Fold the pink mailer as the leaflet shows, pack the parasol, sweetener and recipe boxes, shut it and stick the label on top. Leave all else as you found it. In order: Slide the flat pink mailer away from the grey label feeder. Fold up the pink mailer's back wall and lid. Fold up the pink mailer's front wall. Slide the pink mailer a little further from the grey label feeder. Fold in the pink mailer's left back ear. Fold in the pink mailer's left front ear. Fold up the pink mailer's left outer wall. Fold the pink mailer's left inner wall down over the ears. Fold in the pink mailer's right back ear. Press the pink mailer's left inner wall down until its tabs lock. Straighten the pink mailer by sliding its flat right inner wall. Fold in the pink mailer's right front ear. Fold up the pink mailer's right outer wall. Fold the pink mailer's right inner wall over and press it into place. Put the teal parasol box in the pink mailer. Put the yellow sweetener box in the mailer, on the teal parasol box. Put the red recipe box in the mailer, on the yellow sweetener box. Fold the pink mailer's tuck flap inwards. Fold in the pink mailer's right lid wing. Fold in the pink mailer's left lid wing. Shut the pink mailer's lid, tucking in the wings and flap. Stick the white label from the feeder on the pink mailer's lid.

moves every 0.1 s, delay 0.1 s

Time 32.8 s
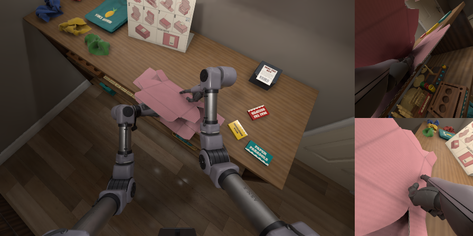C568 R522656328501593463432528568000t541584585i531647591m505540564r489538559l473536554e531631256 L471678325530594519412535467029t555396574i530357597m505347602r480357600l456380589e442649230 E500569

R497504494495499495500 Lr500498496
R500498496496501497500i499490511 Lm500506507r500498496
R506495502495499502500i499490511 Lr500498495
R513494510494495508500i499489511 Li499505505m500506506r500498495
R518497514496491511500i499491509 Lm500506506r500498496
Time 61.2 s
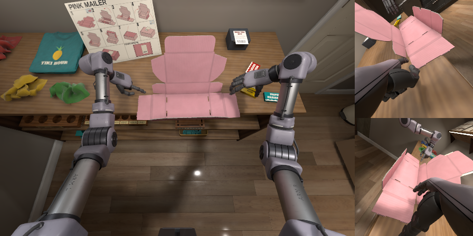C568 R576639334501600504401501517096t515488623i526605624m505606625r484606622l460602603e586623260 L427661349483598497403483484000t542416585i530357597m505460564r489463558l473464555e429617273 E500569

R457495491502493507500
R446500496501498506500
R442502498500500506500
R444502498500500505500
R445501498500501505500
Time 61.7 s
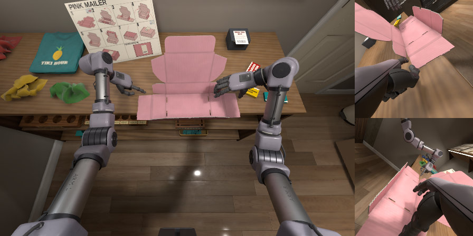C568 R553637330488599508401488506096t515488623i526605624m505606625r484606622l460602603e576630258 L427661349483598497403482484000t542416585i530357597m505460564r489463558l473464555e430617273 E500569

R447509498 L501500503503499499500
R454523499499500500500 L501501507509497497500
R464536500497498495500 L502502509514495495500
R474546501495496490500 L503502510515494495500
R483545501495495489500 L504502512516494495500
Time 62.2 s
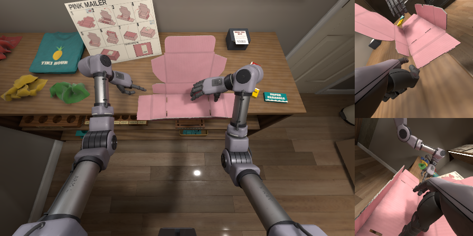C568 R528645329487599506401486506096t515488623i526605624m505606625r484606622l460602603e551635256 L428661352486599507403488479000t542416585i530357597m505460564r489463558l473464555e428621270 E500569

R493530501497496492500 L504502512516495495500
R499519500498497495500 L504502512516495494500
R500514500498498497500 L504502512516494494500
R499514501498497497500 L503502511514495496500
R499514501498497497500
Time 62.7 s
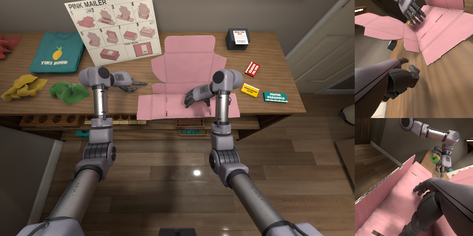C568 R524661329499600499400499500096t515488623i526605624m505606625r484606622l460602603e541633257 L430662359493594533405505468000t542416585i530357597m505460564r489463558l473464555e425629261 E500569

R501511501498498498500
R501511499
Rm500500502
Rm500499503
hold
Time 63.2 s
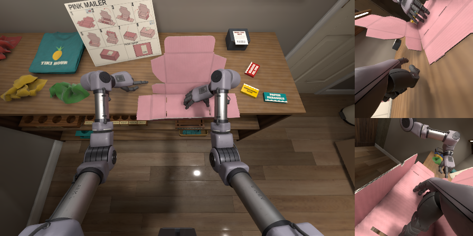C568 R524663330499600498400498496096t515488623i526605624m505607623r484606622l460602603e541632258 L430662361494592539406508466000t542416585i530357597m505460564r489463558l473464555e425631259 E500569

Rm500499503
hold
Rm500499503
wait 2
L510501504500506499500
Rt499499500 L522504509500510499500
L532507507500508500500
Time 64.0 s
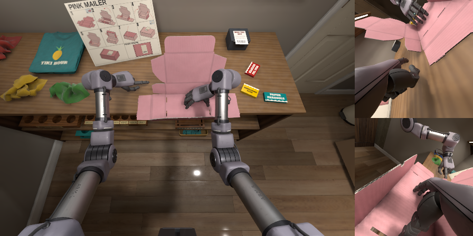C568 R524662330498600498400498496096t515488623i526605624m505606625r484606622l460602603e542632258 L433663362497592540405509471000t542416585i530357597m505460564r489463558l473464555e426630260 E500569

L533509498500504501500
L520503485
L504494474
L496490469
R499511498 L499489468
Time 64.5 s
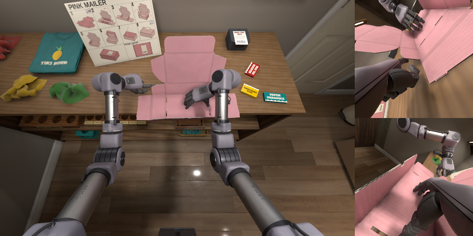C568 R524662330497600498400497496096t515487623i526605624m505607625r484606622l460602603e542633258 L444663356498591540403508477000t542416585i530357597m505460564r489463558l473464555e433633258 E500569

Rt500501500 L505489470
L511490472
L519492476i500499499
L525493481i500499498
L529495489i500498497
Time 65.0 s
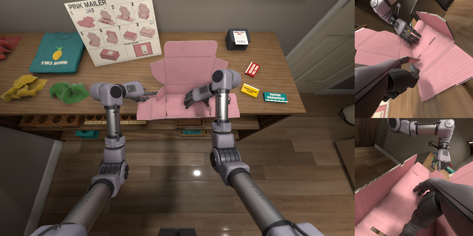C568 R524662330497600498400497496096t515488623i526605624m505606625r484606622l460602603e542633258 L450658342498591540403508476000t542416585i530358598m505460564r489463558l473464555e435641246 E500569

L530498495i500496495
L531501503i501495494
Rt501501500 L530503509
Rt501500500 L525506516i500498498
Rt500498499 L520508519i500502503
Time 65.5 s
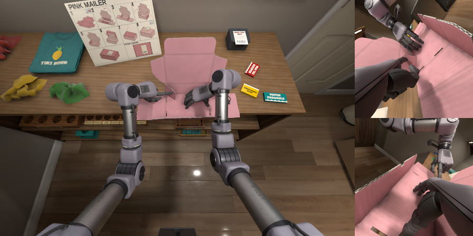C568 R524662330497600498400497496096t515488622i526605624m505606625r484606622l460602603e542633258 L465658343499592540403509477000t542416585i531354593m505460564r489463558l473464555e451641246 E500569

Rt500496498 L511505514500500500500i499505507
Rt500495498 Li499508510
Rt500500501 Li499508509
Rt500503502 L497500497i500501501
L489497489i501496495
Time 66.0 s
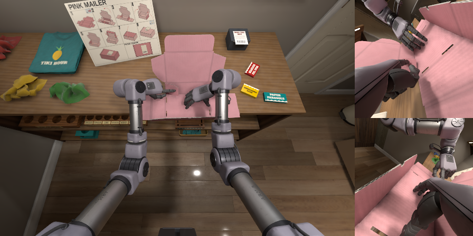C568 R524662330497600498400497496096t515486622i526605624m505607625r484606622l460602603e542633258 L470660348499592540403509477000t542416585i530361602m505460564r489463558l473464555e455638250 E500569

Rt500502501 L480494480i501496495
L471493480i501496495
Rt500502501 L467495485i501496494
L464498494i500499499
Rt500502501 L465501499i500502502
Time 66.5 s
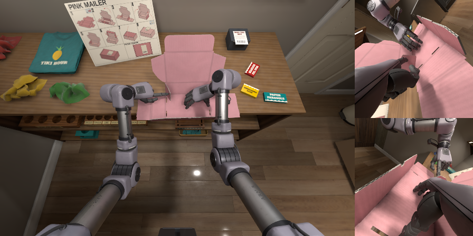C568 R524662330497600498400497496096t515487623i526605624m505607625r484606622l460602603e542633258 L458657340499592540403509477000t542416585i531354594m505460564r489463558l473464555e447642245 E500569

Rt500502501 L477501501
L491500500
Rm500499502
Rt500502501
hold
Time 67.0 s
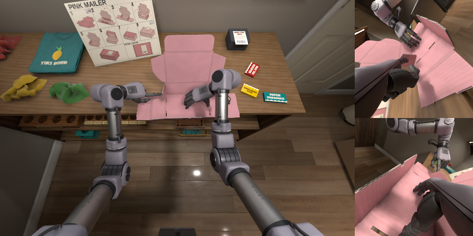C568 R524662330498600498400497496096t515488623i526605624m505607625r484606622l460602603e542633258 L450657341499592540403509477000t542416585i530357597m505460564r489463558l473464555e437642245 E500569

hold
L485502499496502500500
L472503499491504499500
L472502494487505498500
L482501486484506498500
